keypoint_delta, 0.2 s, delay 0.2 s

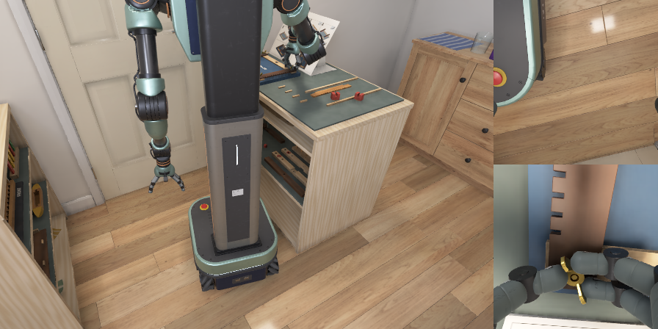R 249 637 1645, 0 100 -1, -62 0 78, 5, tips 0 -14 129, 12 5 129, -12 11 131. L -374 991 1055, -6 100 -2, -97 -6 -23, 126, tips 0 75 145, 12 -74 147, -12 -74 147. Base. Camera 1480, 0 62 78, 100 0 0

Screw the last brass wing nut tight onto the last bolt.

R501500501480500501519500501t500504498i500499499m500495498 B500500500
